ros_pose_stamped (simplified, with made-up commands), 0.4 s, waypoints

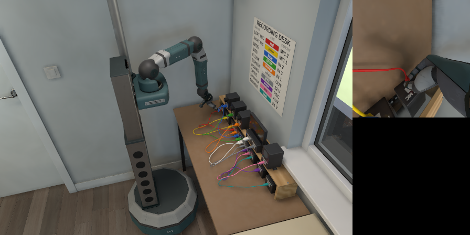R 530 194 44, 64 -36 -68, 0 89 -46, 0, tips 16 37 124, 16 60 125, 6 44 64. Base. Camera -13 -1339 1219, 12 79 -60, 97 -21 -9
pose: {position: {x: 0.5299, y: 0.1936, z: 0.0442}, orientation: {x: -0.082, y: 0.914, z: -0.225, w: 0.328}}
gripper: {position: 0.0005}
thumb: {thumb_x: 0.0159, thumb_y: 0.0366, thumb_z: 0.1237}
index: {index_x: 0.0156, index_y: 0.0598, index_z: 0.1249}
middle: {middle_x: 0.0062, middle_y: 0.0444, middle_z: 0.0643}
base: {forward: 0.0000, left: 0.0000, turn_left: 0.000}

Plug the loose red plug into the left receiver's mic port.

pose: {position: {x: 0.5308, y: 0.1937, z: 0.0444}, orientation: {x: -0.082, y: 0.914, z: -0.224, w: 0.329}}
gripper: {position: 0.0000}
thumb: {thumb_x: 0.0159, thumb_y: 0.0451, thumb_z: 0.1212}
index: {index_x: 0.0172, index_y: 0.0500, index_z: 0.1223}
middle: {middle_x: 0.0061, middle_y: 0.0443, middle_z: 0.0639}
